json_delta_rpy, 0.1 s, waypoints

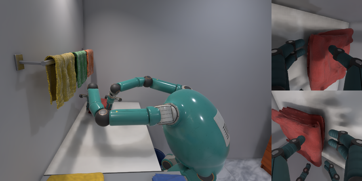R 611 133 871, 55 -27 -79, -52 63 -58, 50, tips 0 -34 146, 12 33 147, -12 33 147. L 721 221 874, 53 -32 -79, 50 -63 59, 51, tips 0 34 145, 12 -33 146, -12 -33 146. Base. Camera -167 974 1356, 50 -81 -29, -84 -54 6

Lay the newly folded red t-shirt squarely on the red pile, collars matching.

{"right": {"position": {"x": -11.1, "y": 6.6, "z": 17.7}, "rotation": {"roll": -0.1, "pitch": -0.1, "yaw": 0.1}, "thumb": {"thumb_x": 0.0, "thumb_y": 0.1, "thumb_z": 0.0}, "index": {"index_x": 0.0, "index_y": -0.3, "index_z": 0.0}, "middle": {"middle_x": 0.0, "middle_y": -0.2, "middle_z": 0.0}}, "left": {"position": {"x": -23.6, "y": 13.6, "z": 10.1}, "rotation": {"roll": -0.2, "pitch": -0.4, "yaw": -0.1}, "thumb": {"thumb_x": 0.0, "thumb_y": -0.1, "thumb_z": 0.0}, "index": {"index_x": 0.0, "index_y": 0.1, "index_z": 0.1}, "middle": {"middle_x": 0.0, "middle_y": -0.1, "middle_z": -0.1}}, "base": {"forward": 0.0, "left": 0.0, "turn_left": 0.1}}
